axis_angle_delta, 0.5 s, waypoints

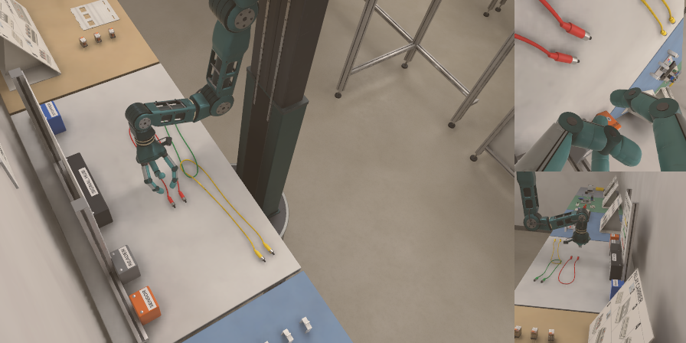R 379 130 959, -1 76 -65, -1 65 76, 32, tips 0 29 106, 19 11 153, -19 11 153. Base. Camera 650 863 2256, -36 -41 -84, -84 53 10

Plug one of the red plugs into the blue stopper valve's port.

position: -0.4 -0.1 -2.2; rotation: 0.17 -0.10 -0.98 0.2; gripper: 3.1; thumb: 0.0 0.0 0.0; index: 0.0 0.0 0.0; middle: -0.1 0.0 0.0
base: 0.0 0.0 -0.1
